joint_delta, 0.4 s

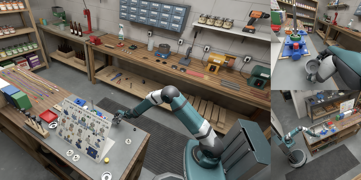R joints 25 51 100 -16 42, 661 -245 67, 40 25 -88, 54 -84 0, 34, tips 15 13 124, 15 80 125, 7 44 67. Torso joints 670. Base. Camera 414 505 1008, 12 -78 -61, -97 -22 9

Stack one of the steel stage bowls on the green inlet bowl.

R489416462622498485t501512499i500489499m500500497 B500500500
